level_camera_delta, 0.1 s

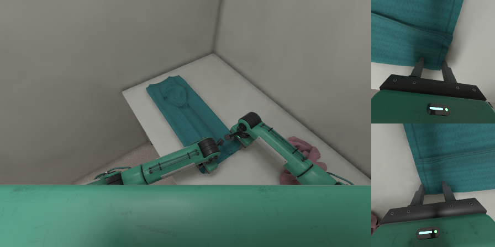R 269 772 364, 0 100 -1, -55 1 83, 45. L 87 772 244, 0 100 0, 55 0 -83, 46. Base. Head 0 57. Camera 1609, 0 84 54, 100 0 0

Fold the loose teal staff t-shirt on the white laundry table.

R500504500500500500490 L499504500500500500490 B500500500
